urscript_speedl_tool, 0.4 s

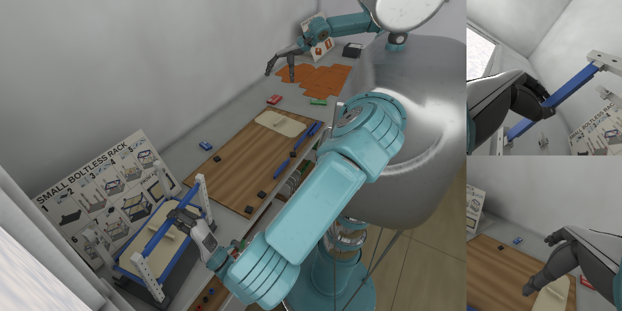R 163 481 1049, -25 92 -31, -80 -2 61, 96, tips 15 -12 123, 21 106 124, 4 106 125. L -193 583 429, -86 2 51, -1 100 -5, 19, tips 16 -29 125, 21 -63 126, 4 -62 125. Base. Camera 835, -4 65 76, 100 6 0

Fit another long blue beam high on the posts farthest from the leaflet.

speedl(in_tool([0.000, 0.000, 0.000, 0.00, 0.00, 0.00]), a=5) # right
rq_move(0) # right
set_thumb([0.000, 0.000, 0.000]) # right
set_index([0.000, 0.000, 0.000]) # right
set_middle([0.000, 0.000, 0.000]) # right
speedl(in_tool([0.001, 0.005, 0.000, 0.00, 0.00, 0.00]), a=5) # left
rq_move(247) # left
set_thumb([-0.003, -0.016, -0.006]) # left
set_index([0.001, 0.007, -0.003]) # left
set_middle([-0.001, 0.004, -0.002]) # left
set_base([0.000, 0.000, 0.000])
